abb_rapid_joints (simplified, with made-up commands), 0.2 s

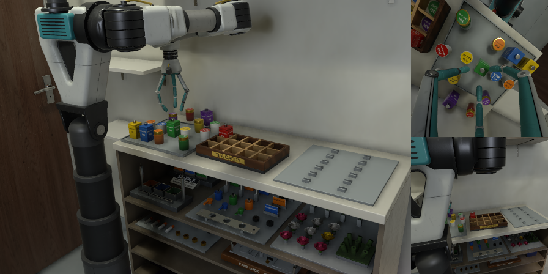R joints 90 22 -103 112 85 -78 -1, 485 27 134, -1 0 -100, -2 100 0, 57, tips 0 -35 199, 30 17 199, -30 17 199. Torso joints 500. Base. Camera -755 -974 604, 77 53 -36, 55 -83 -4
MoveAbsJ [90.3,22.0,-103.2,112.3,85.3,-78.0,-0.7], v10, fine, tool0;
g_MoveTo 56.8;
Set_thumb [0.0,-35.0,199.3];
Set_index [30.2,17.2,199.5];
Set_middle [-30.2,17.0,199.4];
Set_torso [499.8];
Set_base [0.0,0.0,0.0];

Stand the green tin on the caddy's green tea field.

MoveAbsJ [90.3,21.8,-103.2,112.2,85.3,-78.0,-0.6], v20, fine, tool0;
g_MoveTo 57.2;
Set_thumb [0.0,-34.8,199.4];
Set_index [30.4,17.3,199.5];
Set_middle [-29.6,16.6,199.4];
Set_base [0.0,1.1,0.0];
